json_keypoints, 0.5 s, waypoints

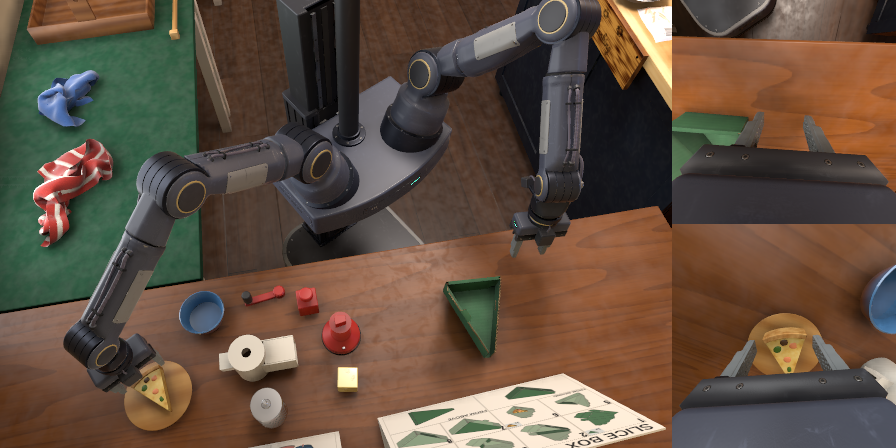R 197 -739 66, 0 0 -100, -5 100 0, 81. L 499 121 75, 12 -7 -99, 52 86 0, 56. Base. Camera 669 -533 1116, -42 28 -86, 60 80 -3
{"right": {"points": [197.5, -739.3, 186.3, 199.9, -789.6, 66.2, 194.8, -688.8, 66.3]}, "left": {"points": [485.0, 129.5, 193.7, 519.0, 153.3, 74.9, 479.6, 87.9, 75.0]}, "base": [0.0, 0.0, 0.000]}

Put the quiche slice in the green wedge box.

{"right": {"points": [196.2, -738.7, 161.0, 198.8, -789.1, 41.0, 193.8, -688.3, 41.0]}}
